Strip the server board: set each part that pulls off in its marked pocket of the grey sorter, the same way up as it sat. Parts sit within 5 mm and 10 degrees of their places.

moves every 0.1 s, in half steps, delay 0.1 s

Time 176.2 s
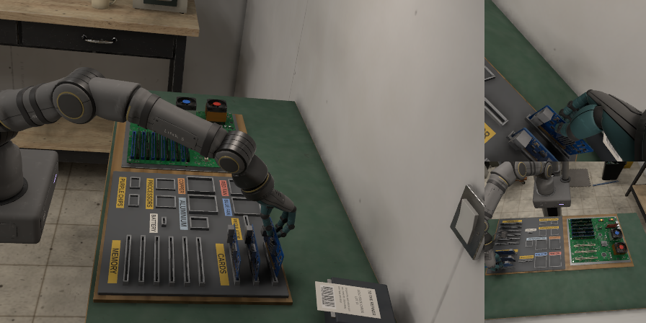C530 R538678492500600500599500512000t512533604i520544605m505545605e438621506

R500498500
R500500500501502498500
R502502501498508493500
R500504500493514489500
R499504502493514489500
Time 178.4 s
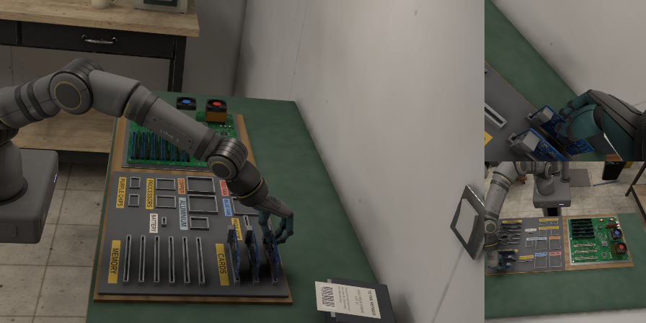C530 R539682492506600496600494505000t512533604i520544605m505546605e436618508

Rt500499500i500502500
Rt500498500i500502500m500502500
Rt500498500i500503500m500503500
Rt500497500i500504500m500504500
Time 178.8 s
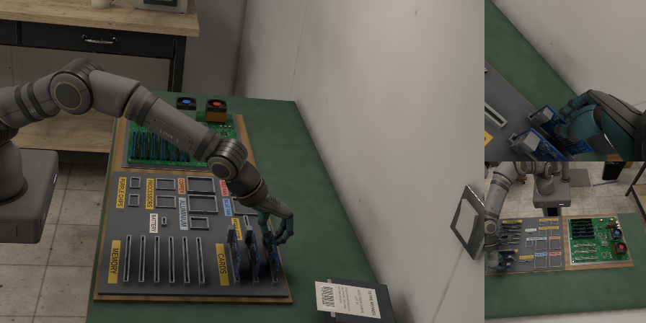C530 R539682492506600496600494505004t512531604i521546605m506547605e436618508

Ri500505500
hold
Rt501498500m500501500
hold
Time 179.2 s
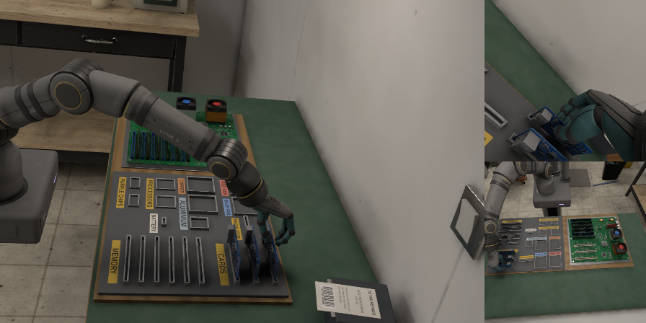C530 R539682492506600496600494505010t512528604i521551605m506551605e436618508

hold
hold
R497478501
R495460509t500501500i499499500
